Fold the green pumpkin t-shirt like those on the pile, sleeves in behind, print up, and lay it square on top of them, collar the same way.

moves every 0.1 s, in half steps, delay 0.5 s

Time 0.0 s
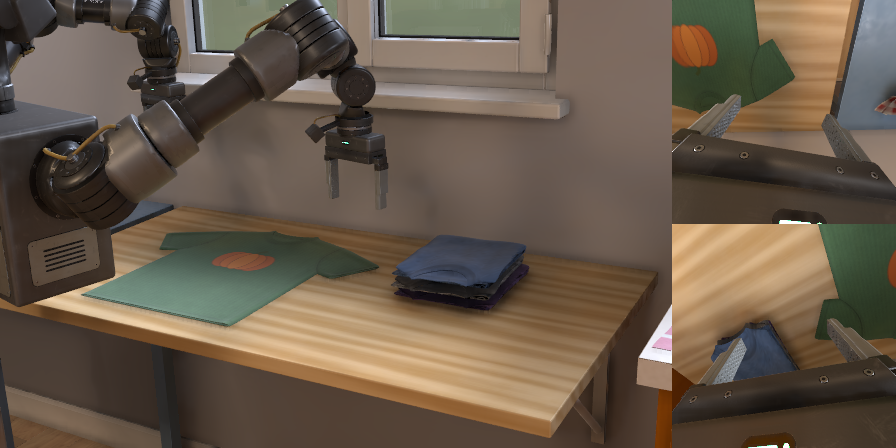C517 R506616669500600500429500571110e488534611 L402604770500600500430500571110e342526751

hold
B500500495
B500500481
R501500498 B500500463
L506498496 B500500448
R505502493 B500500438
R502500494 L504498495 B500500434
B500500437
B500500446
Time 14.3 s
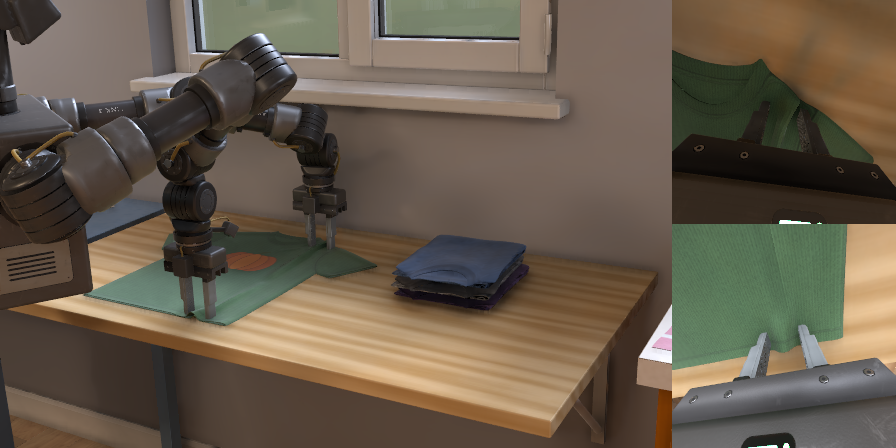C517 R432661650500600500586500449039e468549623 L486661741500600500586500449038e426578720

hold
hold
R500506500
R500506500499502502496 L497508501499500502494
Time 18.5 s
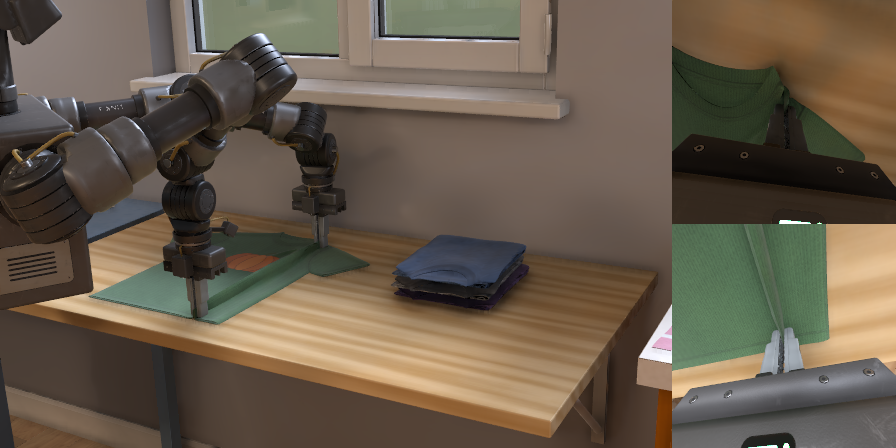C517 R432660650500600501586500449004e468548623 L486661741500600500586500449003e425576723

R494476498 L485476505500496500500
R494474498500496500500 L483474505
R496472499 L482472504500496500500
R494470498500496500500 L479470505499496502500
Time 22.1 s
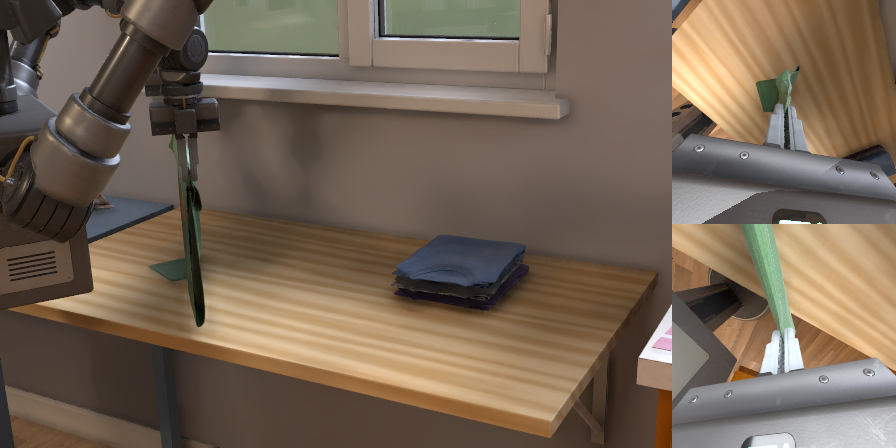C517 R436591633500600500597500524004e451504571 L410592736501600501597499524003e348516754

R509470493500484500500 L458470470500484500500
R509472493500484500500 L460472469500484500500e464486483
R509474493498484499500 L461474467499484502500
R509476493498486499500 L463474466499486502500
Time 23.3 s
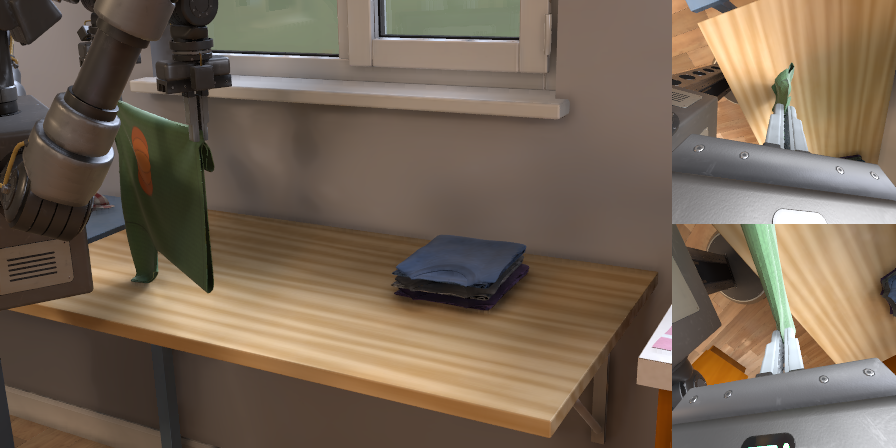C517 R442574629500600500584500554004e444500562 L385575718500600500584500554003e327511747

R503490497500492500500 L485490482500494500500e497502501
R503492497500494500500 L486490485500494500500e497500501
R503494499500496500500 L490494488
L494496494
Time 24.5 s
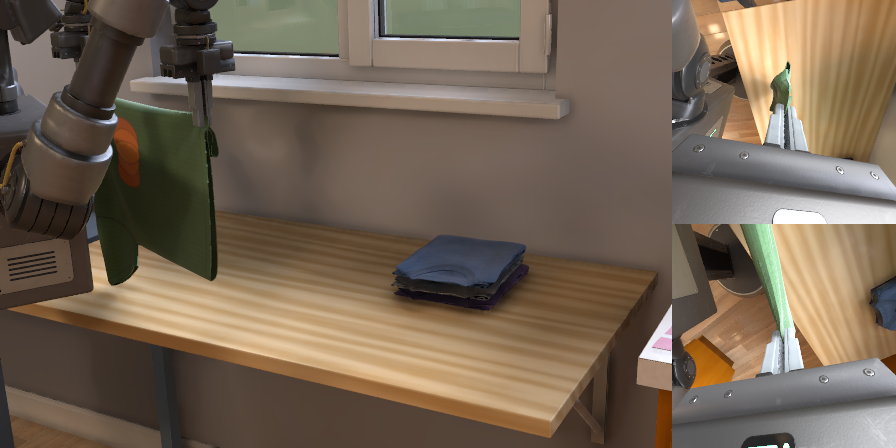C517 R444569628500600500578500563004e442499560 L377569710500600500578500563003e323511747

hold
hold
hold
hold
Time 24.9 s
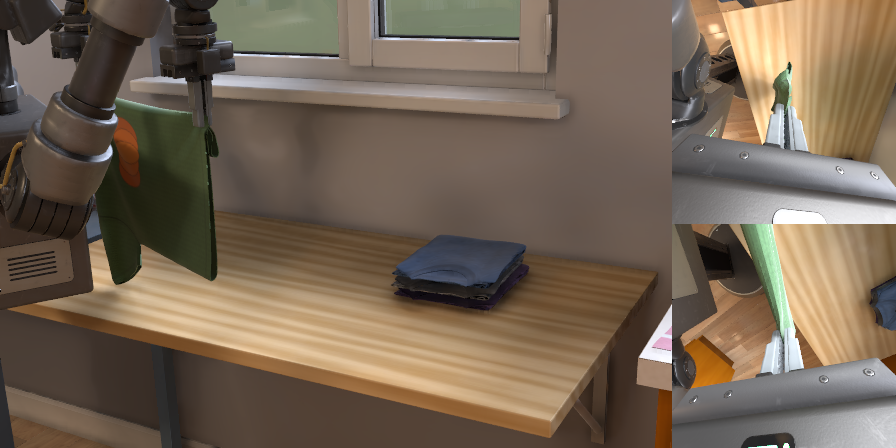C517 R444569628500600500578500563004e443499560 L377569710500600500578500563003e323511747

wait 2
R502506501 L505506504500502500500
R501512503500502500500 L510512508
R503518503500504500500 L515518512499504502500
R503520503500504500500 L517518512500504500500
R504522501500504500500 L517522512500504500500
R502524501500504500500 L515524512500504500500
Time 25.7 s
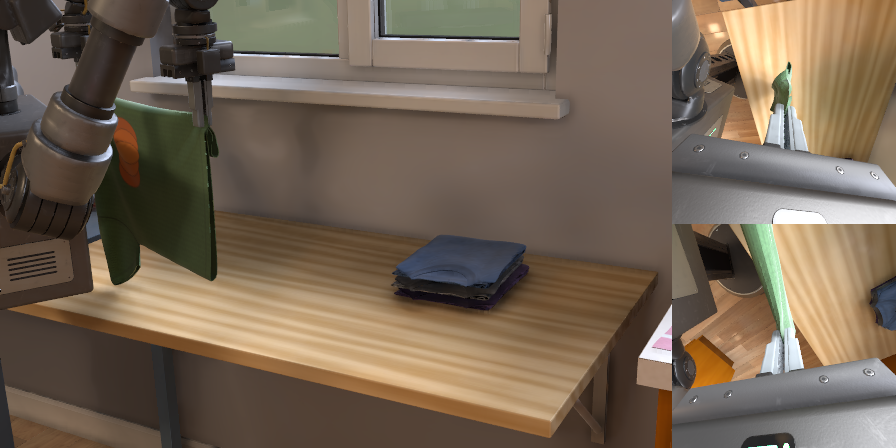C517 R444569628500600500578500563004e443499561 L377570710500600500578500563003e324511747

R503526503 L513528511500504500500
R503530503500502500500 L513530511
R505534504500502500500 L513534511500502500500
R503540503500502500500 L511538510500502500500
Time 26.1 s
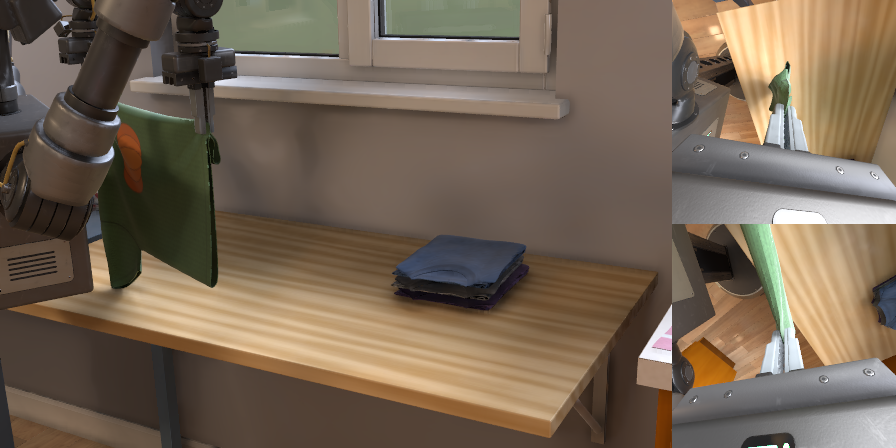C517 R445574628500600500580500560004e445500561 L381574713500600500580500560003e327512749

R503544503500502500500 L512544508
R501548503500502500500 L510548508501502498500
R503548503500502500500 L510550508e512514513
R505548504500502500500 L510548508500504500500e498494493
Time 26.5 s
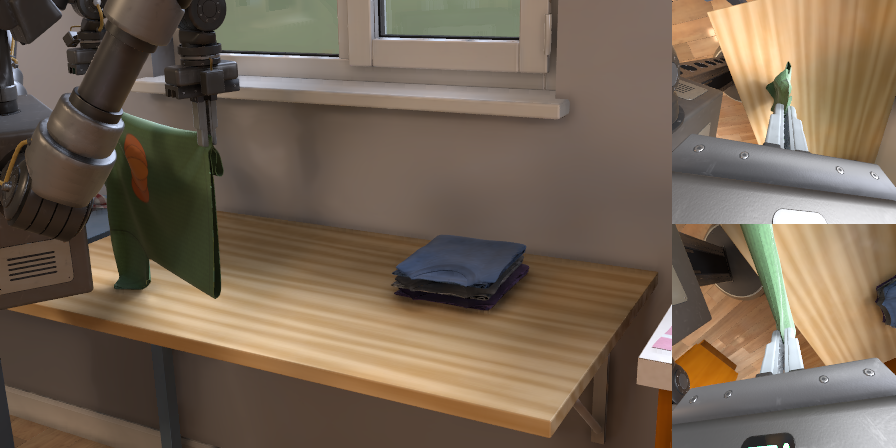C517 R445579629500600500581500559004e449503563 L383580715500600500581500559003e330515753

R507542505 L511542506e479454452
R507534505 L508532507e468434429
R508530503 L507522509499498497500e475446438
R511532506 L511526510e497464456
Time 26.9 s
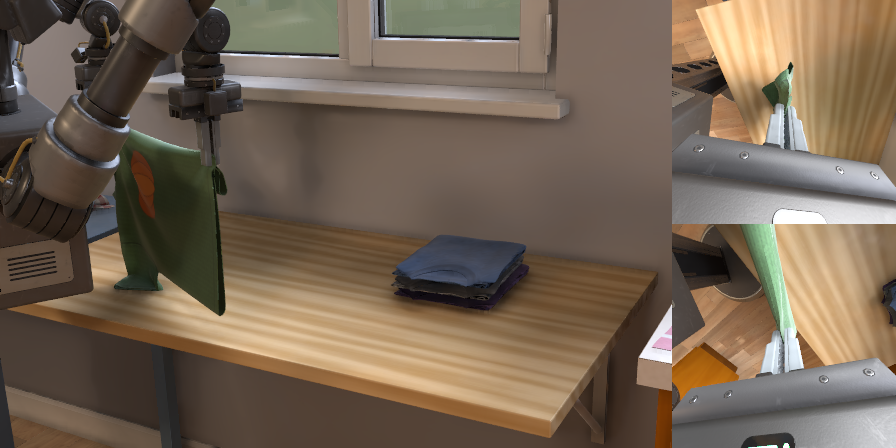C517 R446588630500600500582500557004e455506566 L385589717500600500582500558003e334518756

R516536514 L516536514e519470464
R522540521 L521542518502500501500e536486488
R526540522 L523542519e544514520
R530540523 L526540522e544534543
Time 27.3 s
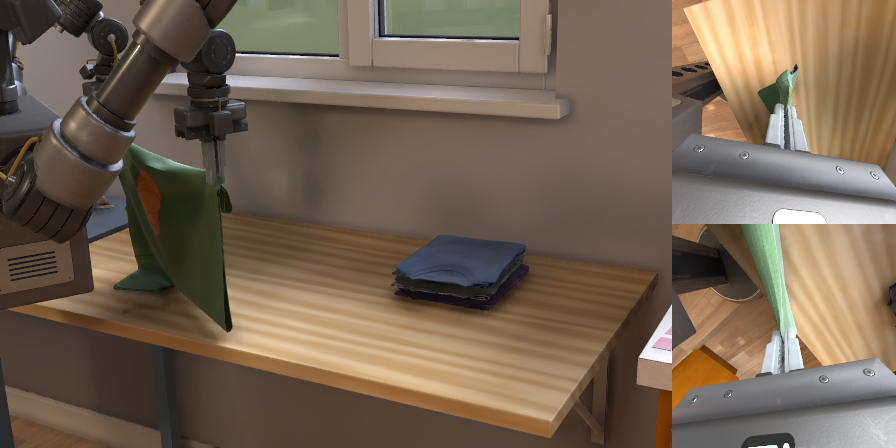C517 R447596630500600500582500557004e459510569 L387596718500600500582500557003e330509746

R532536529501498498500 L527538525501498498500e544542550
R536538530 L528538527e544544548
R538536531500496500500 L532536529500498500500e544544543
R540536531 L534536529500498500500e543546541
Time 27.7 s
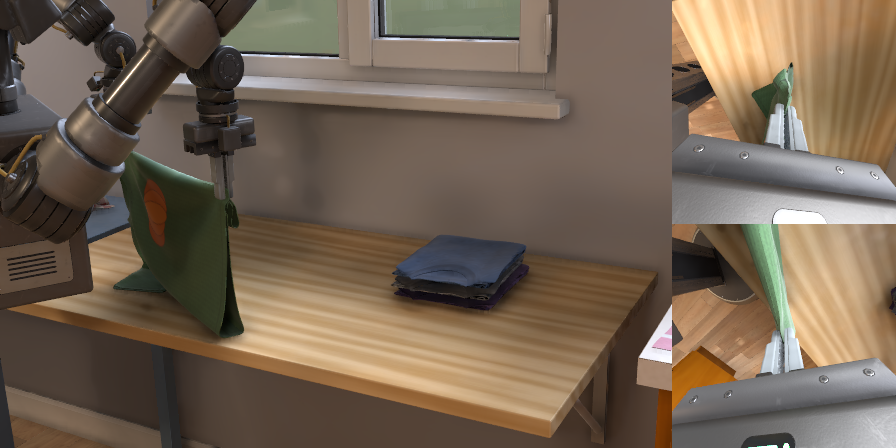C517 R451603634500600500582501557004e463514574 L391604721499600500582500557003e336507744

R540534531 L535534527e540546538
R541534534501498498500 L532536529500498500500e538548535
R539536533 L534536529500496500500e537550532
R539536533 L534536529e533550531
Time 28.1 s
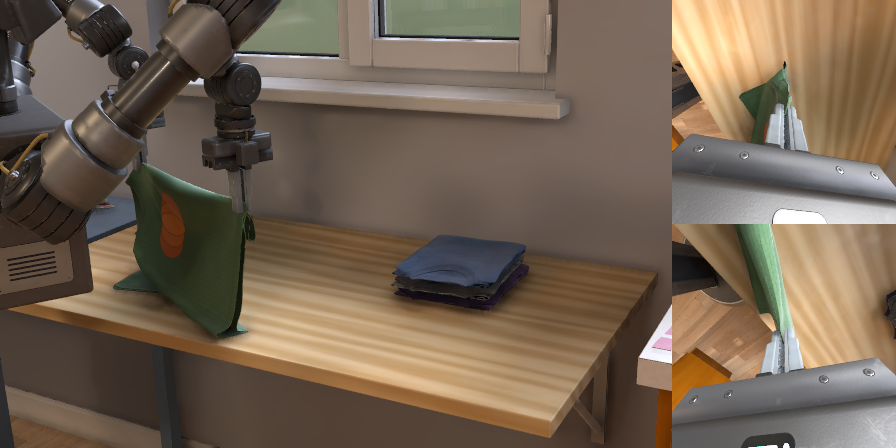C517 R458611639500600499582500558004e467519580 L397611726500600500582500558003e345515753

R538536531503498499500 L532534529e532550529
R536534530 L531534526e530542523
R534534529500498500500 L529534525503498499500e529540519
R533534527500498500500 L528536523e527542518
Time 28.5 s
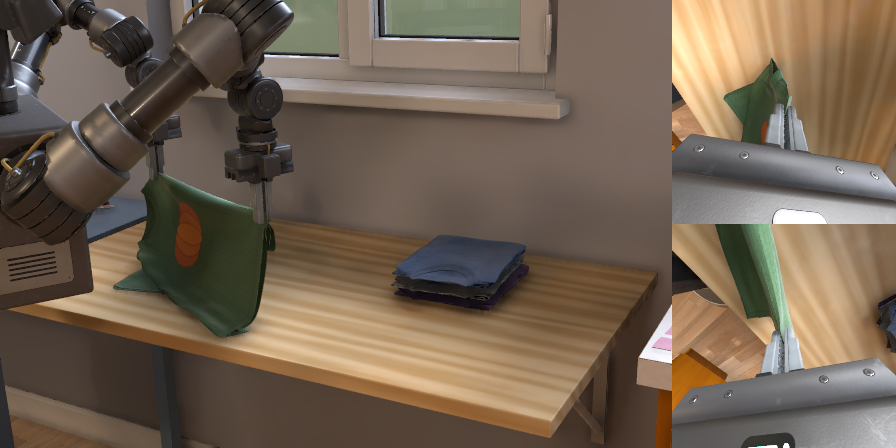C517 R466618646500600499581501559004e470524587 L403618731499600499581501559003e353525760

R533536527 L528536523e524540515
R531534526501498498500 L528534523500498500500e522530510
R531534526 L528532523e521522506
R530530523 L526530522
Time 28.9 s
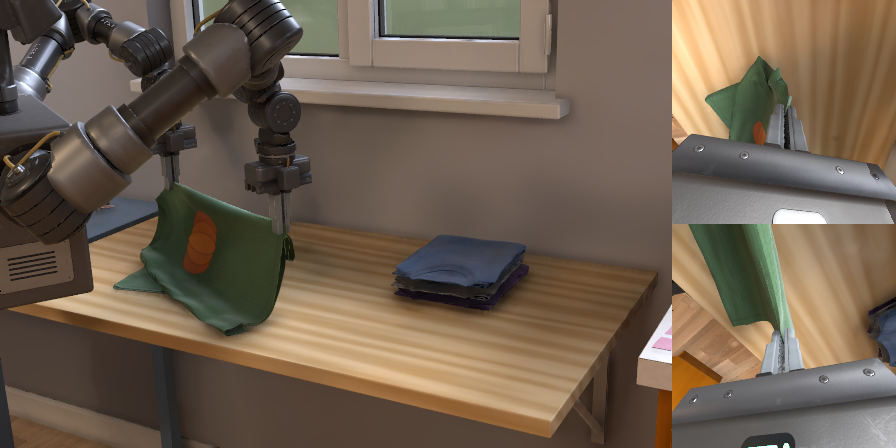C517 R473625652500600500580500559004e472529594 L410625737500600500580500559003e359533765

R528532523500498500500 L524532521501498498500
R528530523 L524530521
R528530523 L524530521
R526528522 L525528520500498500500e518532509
